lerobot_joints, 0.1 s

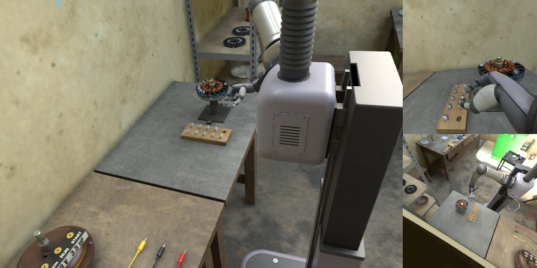R joints 140 53 -57 113 -96 80 70, 294 -366 933, 35 77 -53, 92 -38 7, 8, tips 13 24 104, 13 54 105, 6 37 62, -9 34 56. Torso joints 816. Base. Camera 27 624 1586, 30 -73 -61, -95 -30 -11
{"j1.pos": 139.7, "j2.pos": 53.1, "j3.pos": -56.7, "j4.pos": 112.5, "j5.pos": -95.9, "j6.pos": 79.9, "j7.pos": 70.4, "grip.pos": 10, "thumb_x.pos": 12.8, "thumb_y.pos": 24.5, "thumb_z.pos": 104.3, "index_x.pos": 12.7, "index_y.pos": 53.7, "index_z.pos": 105.1, "middle_x.pos": 5.7, "middle_y.pos": 36.5, "middle_z.pos": 62.3, "ring_x.pos": -8.6, "ring_y.pos": 33.6, "ring_z.pos": 55.9, "t1.pos": 816.1, "forward.pos": 0.0, "left.pos": 0.0, "turn_left.pos": 0.0}

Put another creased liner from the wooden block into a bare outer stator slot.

{"j1.pos": 132.8, "j2.pos": 55.2, "j3.pos": -43.6, "j4.pos": 111.6, "j5.pos": -100.6, "j6.pos": 68.2, "j7.pos": 65.4, "grip.pos": 9, "thumb_x.pos": 12.7, "thumb_y.pos": 24.8, "thumb_z.pos": 104.3, "index_x.pos": 12.4, "index_y.pos": 53.4, "index_z.pos": 105.0, "middle_x.pos": 5.6, "middle_y.pos": 36.1, "middle_z.pos": 61.9, "ring_x.pos": -8.7, "ring_y.pos": 33.4, "ring_z.pos": 55.8, "t1.pos": 817.2, "forward.pos": 0.1, "left.pos": 0.0, "turn_left.pos": 0.0}
